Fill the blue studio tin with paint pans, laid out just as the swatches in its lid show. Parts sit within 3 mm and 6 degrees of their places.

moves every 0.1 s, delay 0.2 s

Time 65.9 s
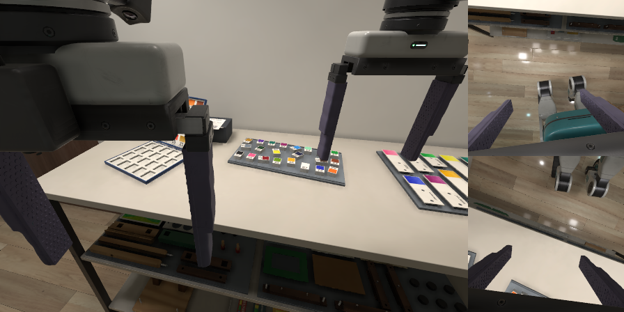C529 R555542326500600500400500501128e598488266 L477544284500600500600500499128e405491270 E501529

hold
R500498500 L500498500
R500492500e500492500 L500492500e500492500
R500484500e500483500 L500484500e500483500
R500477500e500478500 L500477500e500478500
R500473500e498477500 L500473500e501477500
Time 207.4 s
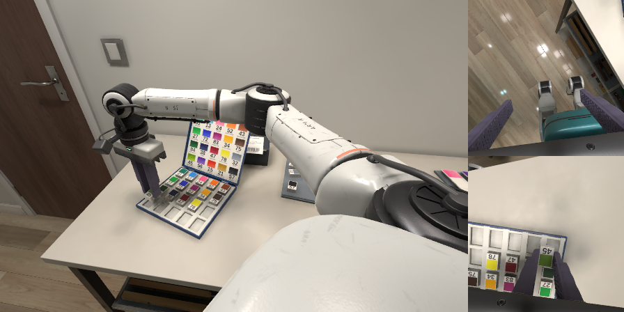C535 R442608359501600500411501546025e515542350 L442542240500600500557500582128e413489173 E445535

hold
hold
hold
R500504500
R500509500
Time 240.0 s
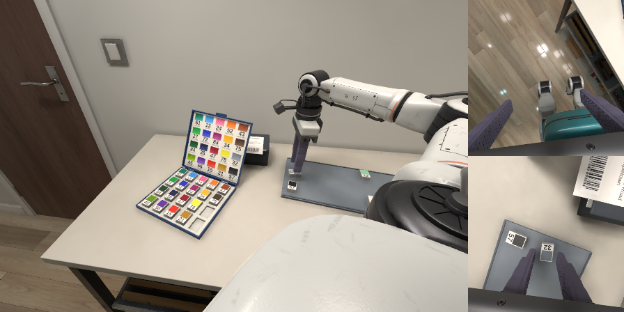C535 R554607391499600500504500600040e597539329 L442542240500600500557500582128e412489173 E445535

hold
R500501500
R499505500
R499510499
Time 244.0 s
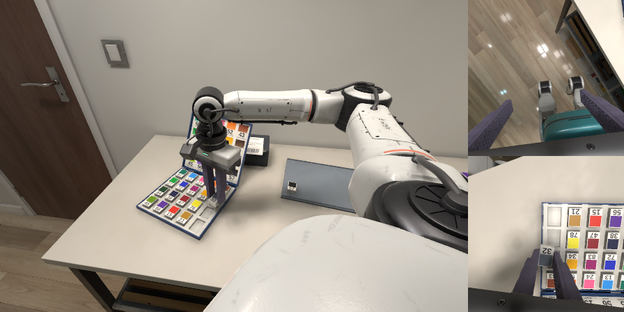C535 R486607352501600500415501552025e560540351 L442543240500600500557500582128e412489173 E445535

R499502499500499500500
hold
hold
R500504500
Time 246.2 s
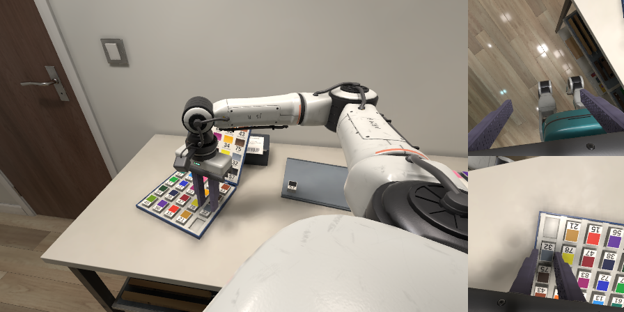C535 R486608352500600500411500546030e563540350 L442542240500600500557500582128e413489173 E445535

R553492519500497500500
R555497520500497499500
R555500520499496499500
R555501521500496499500e537502473
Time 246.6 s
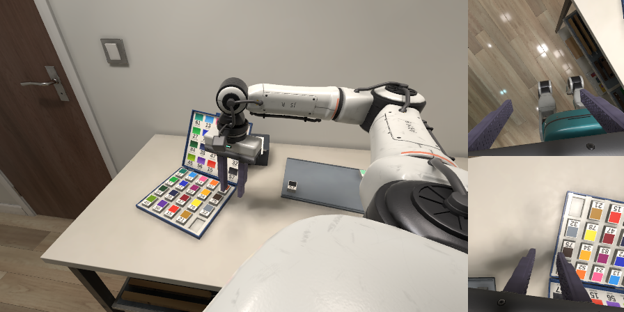C535 R506603359499600500409499542040e582539341 L442542240500600500557500582128e412489173 E445535

R556501521500496500500e533503472
R555502520500496500500e528502474
R550506518500497499500e522501477
R542509515500497499500e517500482
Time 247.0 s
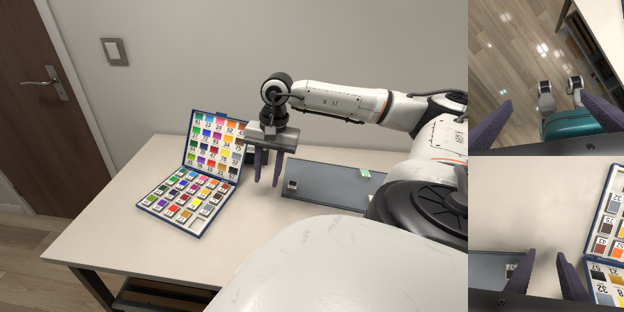C535 R531602368499600500407499537040e597539329 L442541240500600500557500582128e413488173 E445535

R529509511e511500488
R517508506501498499500e506500493
R507505503e503500497
Re500500500
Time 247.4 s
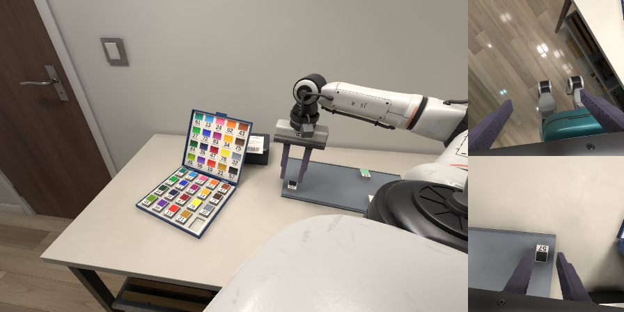C535 R547606374499600499406500533040e602540322 L442541240500600500557500582128e412488173 E445535

R500500500
hold
R500501500
R499505500
R499510500
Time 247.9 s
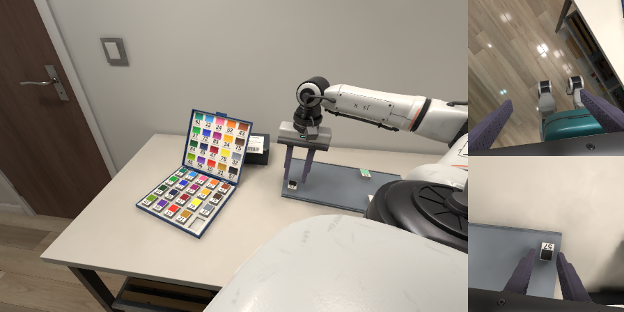C535 R548607374500600500405500532040e602539322 L442541240500600500557500582128e413488173 E445535

R499513499
R500513500
R500509500
R500505500
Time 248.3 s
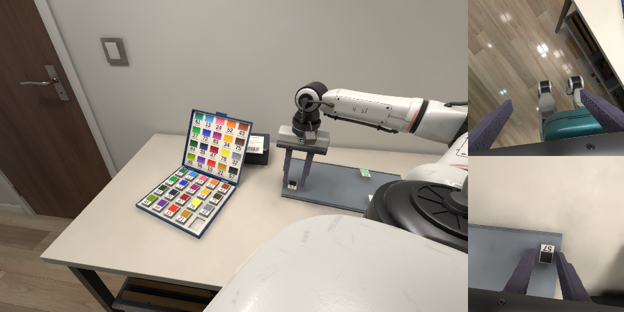C535 R548611374500600500405500532040e602539323 L442541240500600500557500582128e413488173 E445535

hold
hold
R500500500500500500482
hold
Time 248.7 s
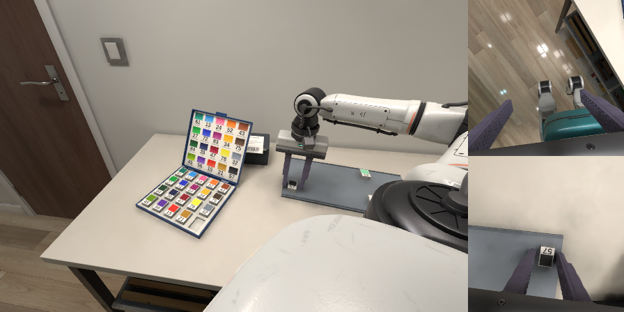C535 R548613374500600500405500532040e602539323 L442541240500600500557500582128e413488173 E445535

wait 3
R500500500500500500495
R500500500500500500495
hold
hold
R500494500
R499488500
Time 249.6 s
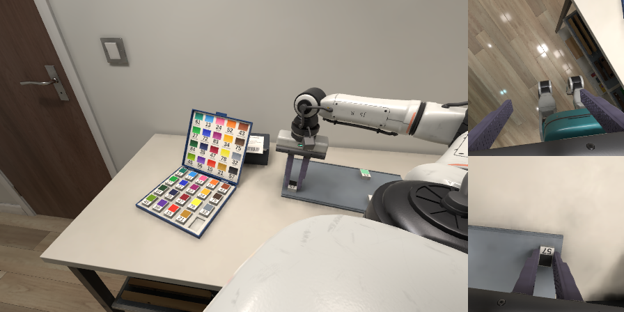C535 R548613374500600500405500532025e602539323 L442541240500600500557500582128e413488173 E445535

R495484498
R488483494
R474484487500501500500
R460487481500502500500
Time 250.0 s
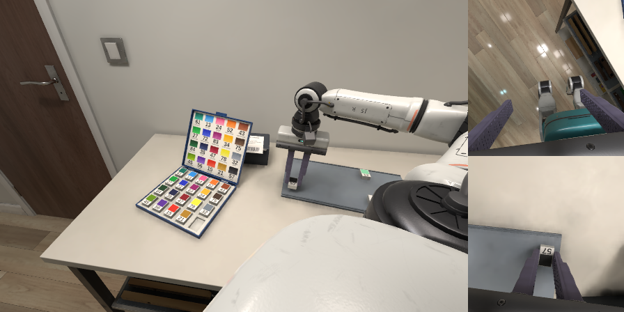C535 R546608373500600500405500533025e602539323 L442541240500600500557500582128e413488173 E445535

R452493477499503500500
R449498474499503500500
R447500474500503501500
R447500474500504501500
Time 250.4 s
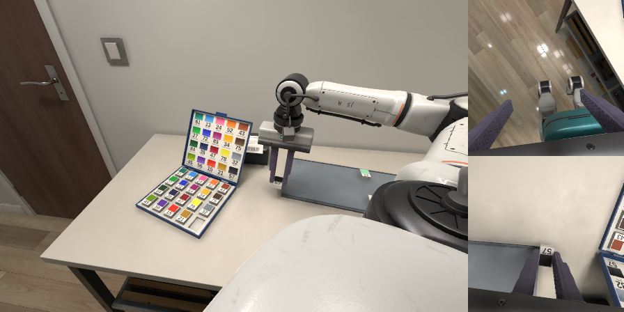C535 R529603365501600500407501536025e594539332 L442541240500600500557500582128e413488173 E445535

R447500474499504501500
R447500474499503500500e457500527
R447501474500503500500e453497524 Le499498500
R448503475500504501500e451498521
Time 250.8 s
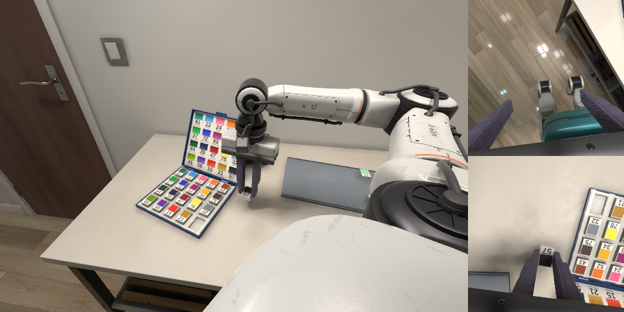C535 R505603353501600500409501541025e576539345 L442541240500600500557500582128e413488173 E445535

R453506478500504501500e454500515
R461509480500503501500e460501511
R473510487500502501500e473502506
R484508492e485502503
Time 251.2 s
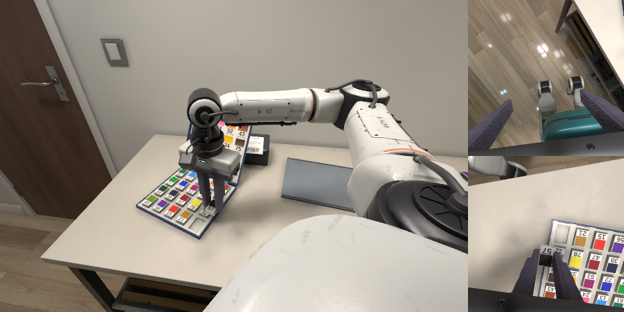C535 R484606343501600500411501545025e556539352 L442542240500600500557500582128e412489173 E445535

R493504497
hold
hold
R500505500
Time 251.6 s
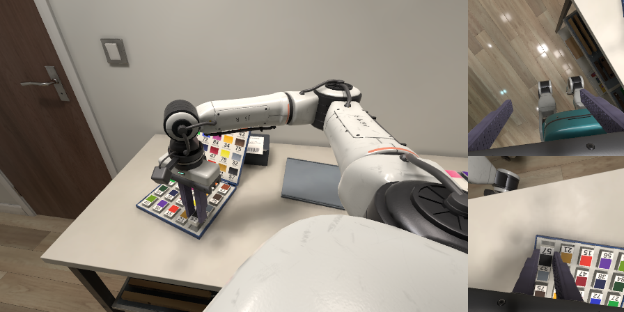C535 R478609340500600500411500546025e552540353 L442542240500600500557500582128e412489173 E445535

R499509500
R499511500
R500510499
R500509499
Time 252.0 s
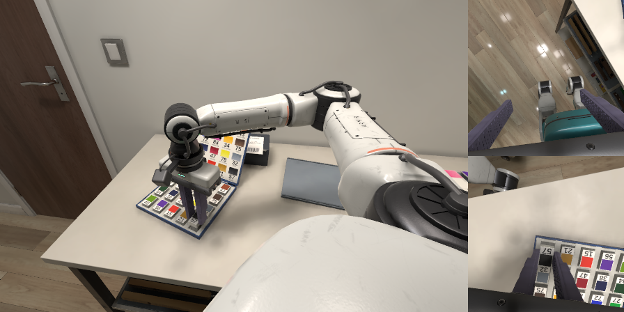C535 R477611340500600500411500546025e551541353 L442542240500600500557500582128e412489173 E445535

R500507500500500500510
R500504500500500500505
hold
hold
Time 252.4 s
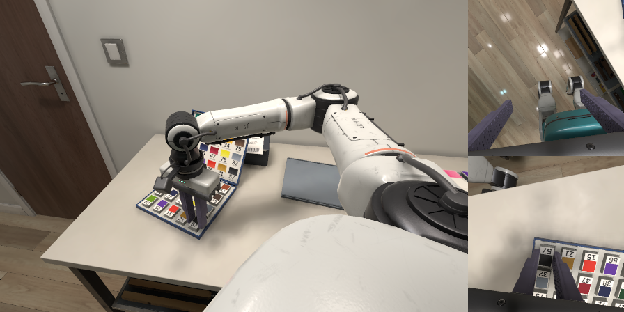C535 R477615340500600500411500546025e551542353 L442542240500600500557500582128e412489173 E445535

hold
hold
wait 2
R500494500
R500486500500500500540
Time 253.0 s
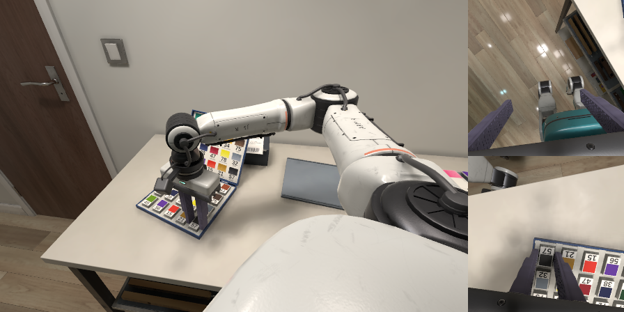C535 R477615340500600500411500546030e551542353 L442542240500600500557500582128e412489173 E445535

R498473497500500500540
R495462492500500500540
R491459483500500500540
R488460476500501500540
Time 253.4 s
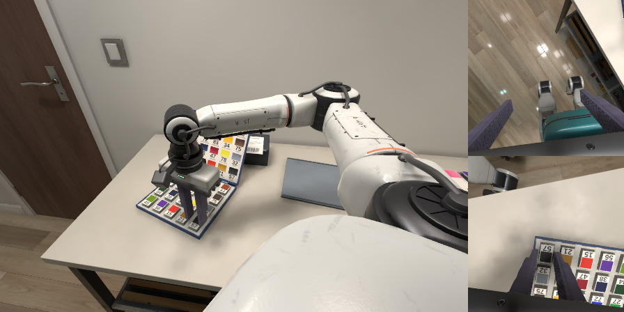C535 R477606339500600500411500546042e550539353 L442542240500600500557500582128e412489173 E445535

R484465469500500499540e471483501
R481470465500500499536
R481477464
R482482465
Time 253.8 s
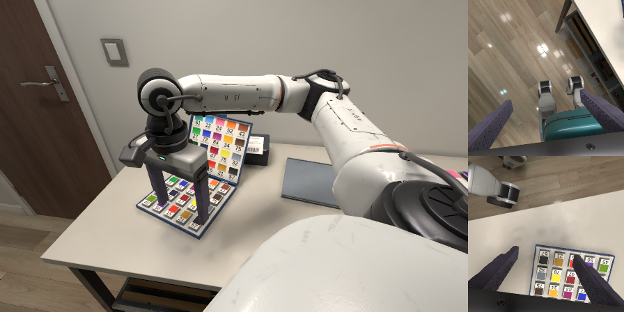C535 R471590327500600500411500547121e538532353 L442542240500600500557500582128e412489173 E445535

R486489474
R491493484
R496497493
R499500498
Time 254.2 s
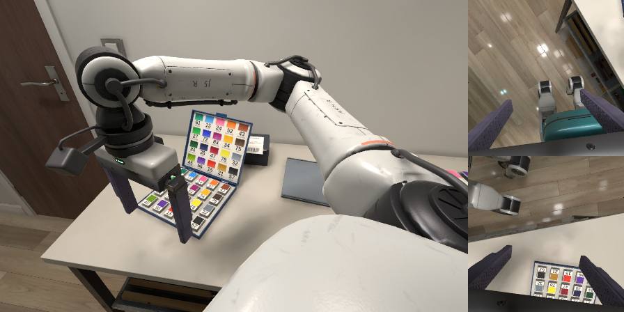C535 R464583315501600501412500547128e527529352 L442542240500600500557500582128e413489173 E445535

R500501500
hold
hold
hold
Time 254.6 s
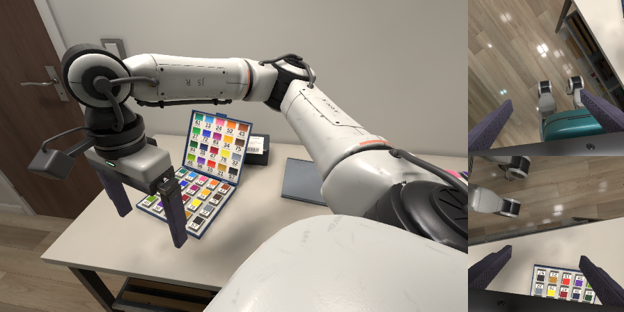C535 R463582313500600500412500547128e526529352 L442542240500600500557500582128e412489173 E445535

hold
hold
hold
hold
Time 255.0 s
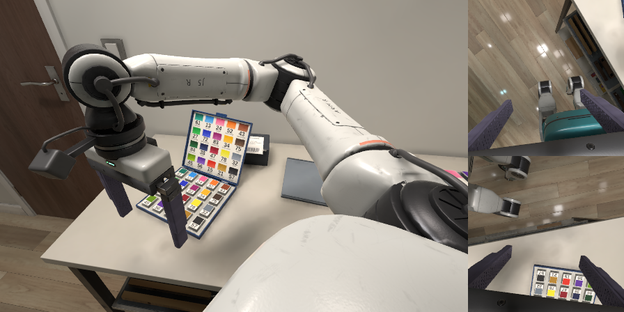C535 R463582313500600500412500547128e526529352 L442542240500600500557500582128e412489173 E445535

hold
hold
hold
hold
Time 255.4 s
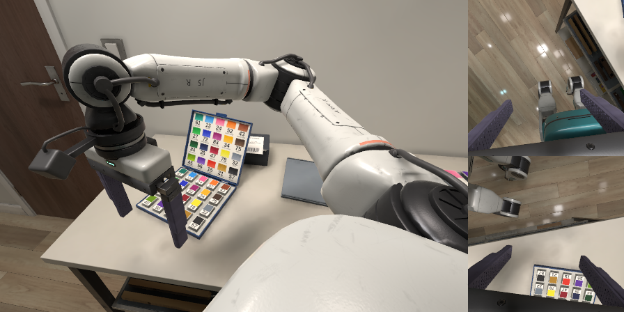C535 R463582313500600500412500547128e526529352 L442542240500600500557500582128e412489173 E445535

done
